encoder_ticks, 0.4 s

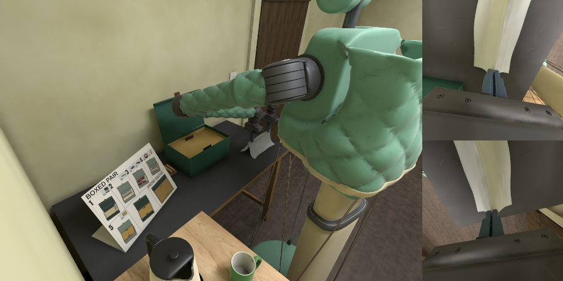R joints 80 53 -121 115 64 -58 -33, 589 -279 904, 0 0 -100, 97 23 0, 2. L joints 65 20 -105 108 59 -76 18, 543 -90 903, 0 0 -100, -97 -24 0, 2. Torso joints 929. Base. Camera -415 814 1707, 72 -44 -53, -51 -86 1
2955,2653,666,3353,2776,1393,1678,2,2791,2277,853,3275,2720,1181,2258,2,929,0,0,2048

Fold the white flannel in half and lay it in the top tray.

3016,2686,681,3409,2826,1341,1665,1,2835,2287,885,3329,2771,1136,2273,2,928,0,0,2048
